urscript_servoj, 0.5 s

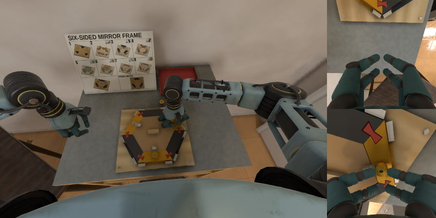R joints 66 31 -87 105 75 -91 147, 375 -75 40, -15 -4 -99, 30 -95 0, 19, tips 18 -18 108, 19 17 108, -19 14 107, -19 -14 106. L joints 117 84 -124 135 -93 83 -128, 340 290 140, 0 0 -100, -100 -1 0, 7, tips 19 12 131, 19 -11 131, -19 -12 131, -19 11 131. Torso joints 751. Base. Head -5 58. Camera 121 -4 587, 53 -5 -85, -9 -100 0
servoj([1.1567, 0.5346, -1.5261, 1.8306, 1.3118, -1.5816, 2.5605]) # right
rq_move(212) # right
set_thumb([0.018, -0.018, 0.108]) # right
set_index([0.019, 0.017, 0.108]) # right
set_middle([-0.019, 0.014, 0.107]) # right
set_ring([-0.019, -0.014, 0.106]) # right
servoj([2.0455, 1.4585, -2.1645, 2.3589, -1.6223, 1.4447, -2.2403]) # left
rq_move(239) # left
set_thumb([0.019, 0.012, 0.131]) # left
set_index([0.019, -0.011, 0.131]) # left
set_middle([-0.019, -0.012, 0.131]) # left
set_ring([-0.019, 0.011, 0.131]) # left
set_torso([0.751])
set_base([0.000, 0.000, 0.0000])
set_head([-0.0882, 1.0118])

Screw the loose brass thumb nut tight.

servoj([1.1906, 0.5249, -1.5538, 1.8331, 1.3076, -1.6090, 2.2538]) # right
rq_move(200) # right
set_thumb([0.018, -0.021, 0.108]) # right
set_index([0.019, 0.020, 0.108]) # right
set_middle([-0.019, 0.017, 0.107]) # right
set_ring([-0.019, -0.017, 0.106]) # right
servoj([2.0458, 1.4604, -2.1645, 2.3599, -1.6230, 1.4455, -2.2410]) # left
rq_move(238) # left
set_index([0.019, -0.012, 0.131]) # left
set_ring([-0.019, 0.012, 0.131]) # left
set_base([0.000, 0.000, -0.0003])
